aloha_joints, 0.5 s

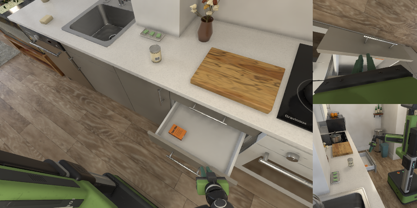R joints -49 39 34 -80 -76, 341 546 760, -31 49 -82, -85 -53 0, 14. Torso joints 469. Camera 287 383 1544, -36 38 -85, 83 54 -11
[-0.850, 0.039, 0.597, -1.403, -1.330, 0.13, 0.469]

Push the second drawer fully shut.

[-0.770, 0.020, 0.570, -1.328, -1.217, 0.13, 0.469]
